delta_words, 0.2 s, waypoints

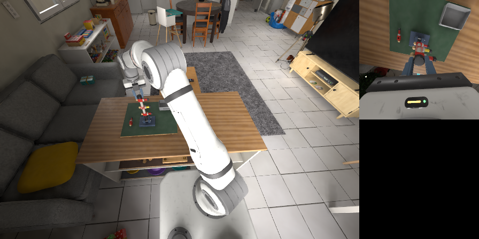R -249 541 591, 0 100 0, 93 0 38, 28. Base. Camera 1580, 0 80 60, 100 0 0

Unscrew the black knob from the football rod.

R right 0 ccw 1 tipleft 1 close 9 B500500500
